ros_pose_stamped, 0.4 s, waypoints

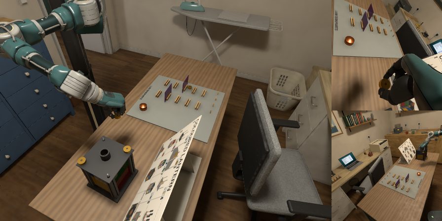R 174 -568 197, 2 -1 -100, 94 35 2, 11, tips 15 28 124, 16 63 126, 6 44 68, -9 36 63, -20 39 54. Base. Camera 289 -1145 769, 10 71 -70, 99 -13 2
pose: {position: {x: 0.1736, y: -0.5675, z: 0.1975}, orientation: {x: 0.572, y: 0.820, z: 0.002, w: 0.012}}
gripper: {position: 0.0108}
thumb: {thumb_x: 0.0148, thumb_y: 0.0276, thumb_z: 0.1244}
index: {index_x: 0.0157, index_y: 0.0633, index_z: 0.1256}
middle: {middle_x: 0.0065, middle_y: 0.0436, middle_z: 0.0677}
ring: {ring_x: -0.0095, ring_y: 0.0357, ring_z: 0.0632}
little: {little_x: -0.0203, little_y: 0.0390, little_z: 0.0545}
base: {forward: 0.0000, left: 0.0000, turn_left: 0.000}

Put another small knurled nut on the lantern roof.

pose: {position: {x: 0.1271, y: -0.6577, z: 0.2158}, orientation: {x: 0.657, y: 0.753, z: 0.000, w: 0.015}}
gripper: {position: 0.0000}
thumb: {thumb_x: 0.0158, thumb_y: 0.0398, thumb_z: 0.1213}
index: {index_x: 0.0165, index_y: 0.0519, index_z: 0.1223}
middle: {middle_x: 0.0064, middle_y: 0.0436, middle_z: 0.0676}
ring: {ring_x: -0.0096, ring_y: 0.0364, ring_z: 0.0628}
little: {little_x: -0.0200, little_y: 0.0391, little_z: 0.0543}
base: {forward: 0.0001, left: -0.0002, turn_left: 0.000}
